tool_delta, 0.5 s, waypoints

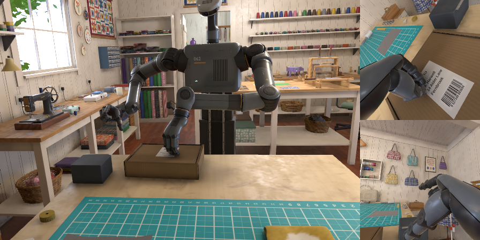R -317 292 1201, 23 42 -88, -50 -72 -48, 71, tips 17 -13 122, 29 105 124, 6 44 75, -13 40 66. L -43 388 1056, 7 99 11, 56 -13 82, 4, tips 17 -37 124, 24 -57 125, 6 -58 125, -13 -57 121. Base. Camera 470, -1 24 97, 100 4 0

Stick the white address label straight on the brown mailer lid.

R499500502500500500500t500500500i500499501m500500500r500500500 L498481502500500500506t500500500i501490502m500499501r500500500 B500500500
